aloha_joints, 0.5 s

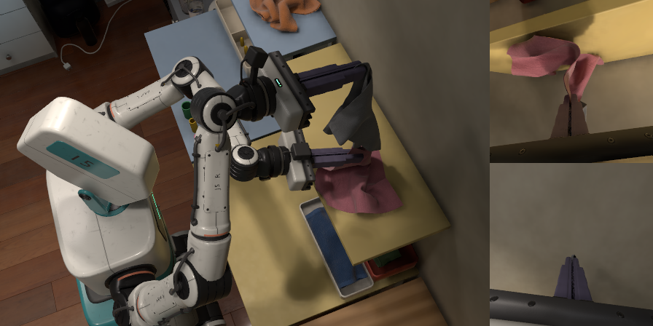R joints 147 17 -83 56 77 -77 38, 577 -122 781, 97 7 -23, 7 -100 0, 2. L joints 110 -1 -83 85 -143 80 79, 614 -123 457, 95 -18 -26, 18 98 -1, 2. Torso joints 303. Base. Camera 267 -600 1515, 9 46 -88, 93 -35 -9
[1.924, -0.011, -1.452, 1.481, -2.503, 1.401, 1.386, 0.01, 2.559, 0.292, -1.454, 0.974, 1.335, -1.351, 0.663, 0.01, 0.303, 0.000, 0.000, 0.000]

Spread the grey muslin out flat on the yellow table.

[1.914, -0.013, -1.459, 1.481, -2.494, 1.400, 1.387, 0.00, 2.560, 0.299, -1.455, 0.991, 1.321, -1.336, 0.674, 0.00, 0.303, 0.000, 0.000, 0.000]
